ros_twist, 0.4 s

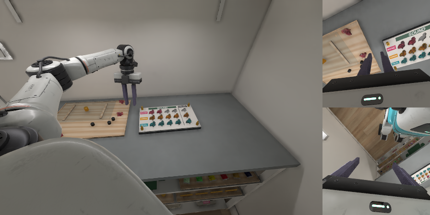R 292 -231 383, 0 0 -100, 0 100 0, 128. L 414 553 81, -15 -11 -98, 59 -81 0, 33. Base. Head 43 39. Camera 133 58 487, 57 53 -63, 68 -73 0

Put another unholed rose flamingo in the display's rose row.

right_twist: {linear: {x: 0.000, y: 0.000, z: 0.000}, angular: {x: 0.00, y: 0.00, z: 0.00}}
right_gripper: {position: 0.128}
left_twist: {linear: {x: -0.076, y: 0.024, z: 0.000}, angular: {x: 0.03, y: -0.03, z: 0.21}}
left_gripper: {position: 0.033}
cmd_vel: {linear: {x: 0.000, y: 0.000}, angular: {z: 0.000}}
head: {pan: 0.00, tilt: 0.00}
